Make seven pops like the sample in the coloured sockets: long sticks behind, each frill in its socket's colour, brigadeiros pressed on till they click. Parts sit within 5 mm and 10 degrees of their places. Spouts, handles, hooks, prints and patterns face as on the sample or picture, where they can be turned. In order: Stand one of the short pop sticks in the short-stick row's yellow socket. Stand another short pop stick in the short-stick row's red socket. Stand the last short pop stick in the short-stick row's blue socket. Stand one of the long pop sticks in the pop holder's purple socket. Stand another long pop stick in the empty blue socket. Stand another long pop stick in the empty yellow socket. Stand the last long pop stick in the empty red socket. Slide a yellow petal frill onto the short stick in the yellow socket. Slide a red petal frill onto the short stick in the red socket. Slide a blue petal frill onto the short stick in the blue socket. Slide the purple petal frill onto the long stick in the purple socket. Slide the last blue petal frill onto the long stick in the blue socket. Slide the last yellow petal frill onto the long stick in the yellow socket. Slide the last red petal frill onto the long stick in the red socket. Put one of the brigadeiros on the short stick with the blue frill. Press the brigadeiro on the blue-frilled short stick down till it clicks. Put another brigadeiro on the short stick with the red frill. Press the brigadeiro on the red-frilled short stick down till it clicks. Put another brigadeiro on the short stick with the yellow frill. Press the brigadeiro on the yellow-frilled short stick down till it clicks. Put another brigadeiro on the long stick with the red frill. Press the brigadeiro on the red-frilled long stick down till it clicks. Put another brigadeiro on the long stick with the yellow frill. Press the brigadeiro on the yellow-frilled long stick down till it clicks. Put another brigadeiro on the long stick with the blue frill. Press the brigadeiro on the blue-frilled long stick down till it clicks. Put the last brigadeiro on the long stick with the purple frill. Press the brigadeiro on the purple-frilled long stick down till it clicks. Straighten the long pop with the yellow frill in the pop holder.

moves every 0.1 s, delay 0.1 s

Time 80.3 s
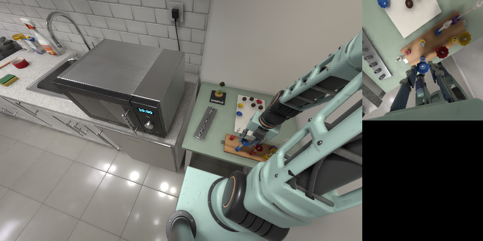C558 R575646313501600500582500442038e547501274

R500511501
R500509500
R500507500
R500505500
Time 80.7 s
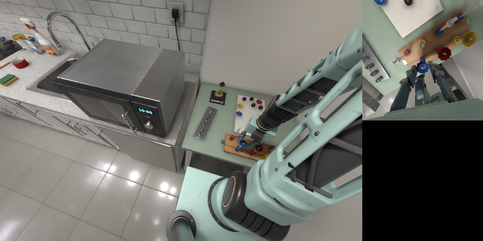C558 R575651313501600500582499442038e550503279

R500502500500500500512
hold
hold
hold
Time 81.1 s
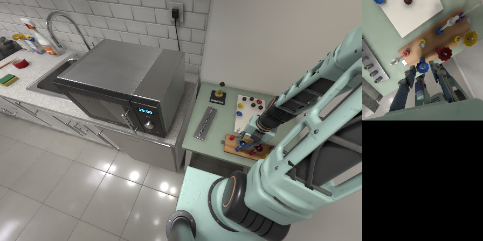C558 R575652313501600500582499442051e551504280

R500499500
R500494500
R500486501
R500474501
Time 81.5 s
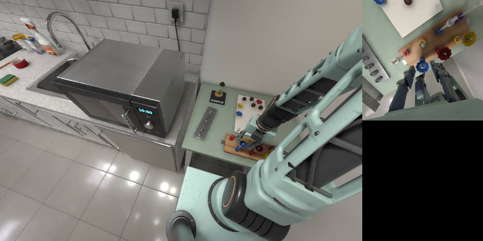C558 R575650313501600500582499442051e550503279

R501464502
R510465511
R521473523
R530485534500498500500
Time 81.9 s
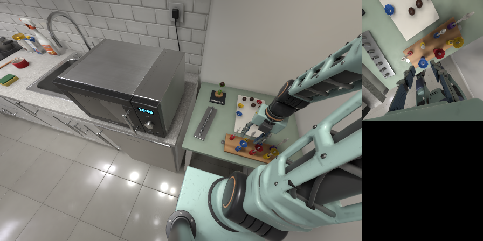C558 R580634318501600501582500442051e545500269

R533495539500496500500
R534501540500495500500
R535503540500494500500
R535505540500494499500
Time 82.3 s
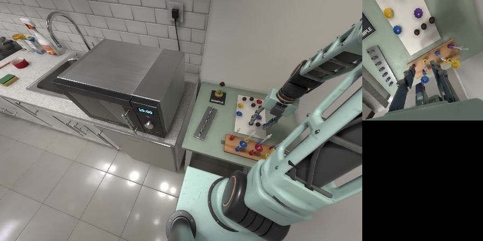C558 R592633333500600500585500448051e551504279

R534507540501494499500
R534510539501494499500
R533512537501494499500
R530517535501494500500
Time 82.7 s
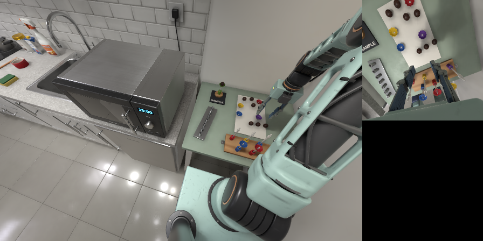C558 R608637350501600499590499456051e562513294

R528522532501495500500
R525529528501495499500
R520534523501494499500
R513537516501495499500
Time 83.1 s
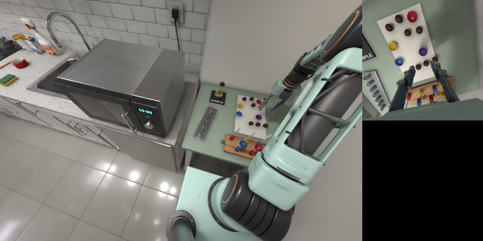C558 R621649364500600499594499465051e574531308

R509537510501497499500
R505528505
R502518501
R500508500
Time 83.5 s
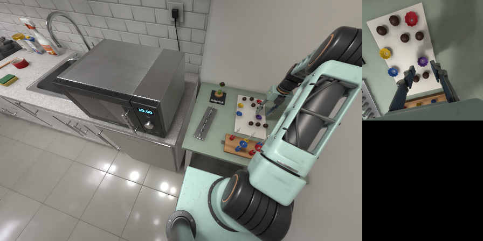C558 R623662367501600500595499468051e578539313

hold
hold
hold
R500504500
R501509500
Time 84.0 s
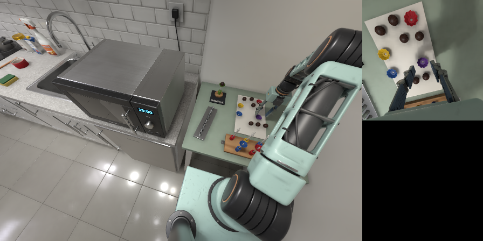C558 R623662367501600500595499467051e578539313

R501515501
R501518501
R501516501501499500500
R500512500
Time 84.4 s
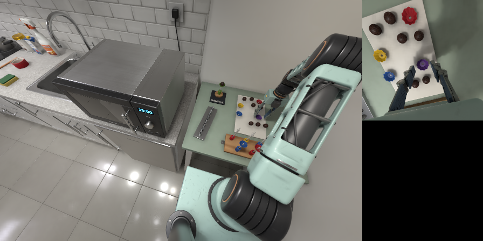C558 R624669368501600500595499468051e580544315

R500506500
R499503500
hold
R500501500
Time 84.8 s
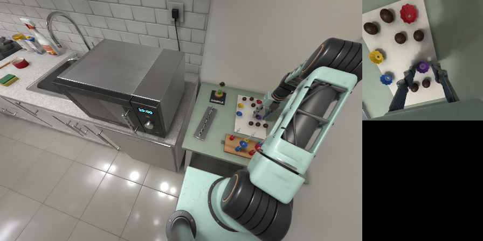C558 R624672368501600501595499468051e581545315

hold
R500500500500500500486
hold
hold
hold
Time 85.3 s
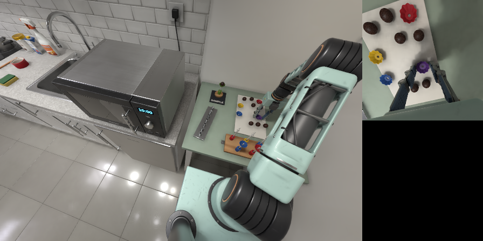C558 R624672368501600501595499468039e581545315

R500497500
R500491500500500500497
R500482495500501500500
R501473486500502500500
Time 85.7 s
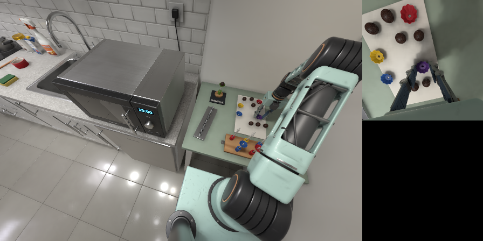C558 R624670367501600501595499468038e580544315

R502468475500504501500
R502466467500506501500
R502467461499507500500
R502469458499507500500
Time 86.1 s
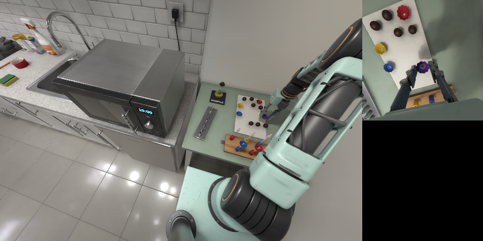C558 R624657358501600501593500463038e578532306

R503471457499508501500
R503472457499508501500
R502472457499507500500
R502471456499507500500
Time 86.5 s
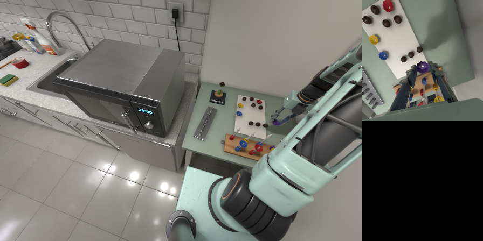C558 R625644339501600501588500452038e573518294

R502473459500507501500
R503476463500506501500
R503481470499504500500
R501488481
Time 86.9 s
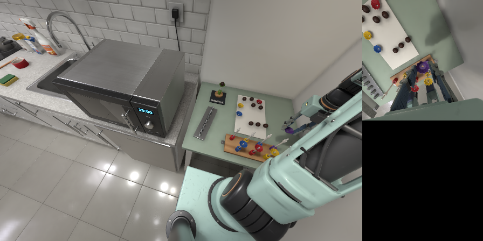C558 R626631319501600502582500443038e566508279

R500494490
hold
R500499500
hold
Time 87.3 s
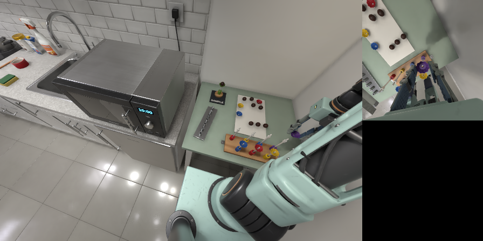C558 R626628315501600501582500442038e565507277

hold
R498503498
R496506496
R496509496
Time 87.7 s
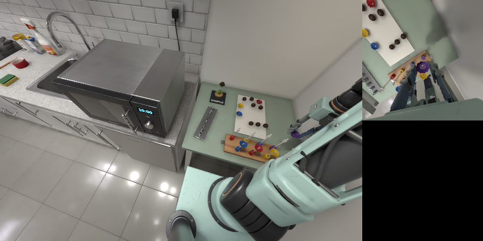C558 R626629315501600500582499442038e565507277

R497512496
R498513498
R499512500
R500512500
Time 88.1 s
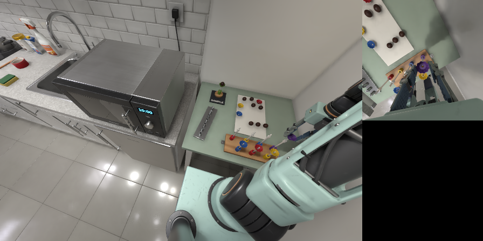C558 R624634314501600501582499443038e566508278

R500512500
R500510500
R500507500
R500504500
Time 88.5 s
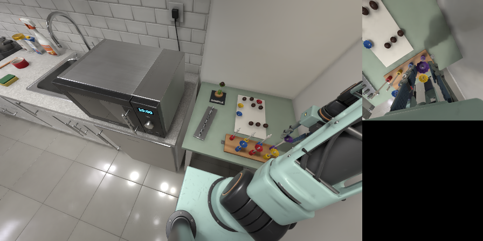C558 R624639314501600500582499442038e569509280

R500502500500500500512
hold
hold
hold
hold
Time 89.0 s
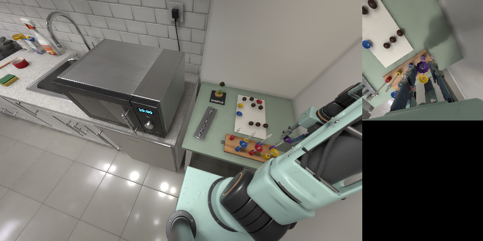C558 R624640314501600500582499442038e569510280

hold
hold
hold
R500499500
